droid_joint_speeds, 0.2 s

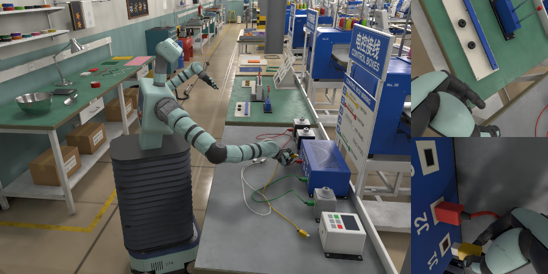R joints 39 66 -36 84 -111 34 -16, 653 -366 51, 92 39 -2, -2 0 -100, 3, tips 13 29 104, 13 51 105, 6 38 53. L joints 18 66 23 98 -114 100 -116, 498 399 225, 27 -93 -25, -51 -36 78, 16, tips 13 -19 104, 13 -60 105, 5 -37 62. Torso joints 198. Base. Camera -132 -1586 815, 24 87 -42, 96 -28 -3

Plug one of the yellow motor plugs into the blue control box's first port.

[0.09, -0.07, -0.02, -0.15, -0.01, 0.05, 0.01, 1.00, 0.000, 0.000, 0.000, 0.000, 0.000, 0.000, 0.000, 0.000, 0.000, 0.00, 0.00, 0.00, 0.00, 0.00, 0.00, 0.00, 0.80, 0.000, 0.000, 0.000, 0.000, 0.000, 0.000, 0.000, 0.000, 0.000, 0.000, 0.000, 0.000, 0.00]
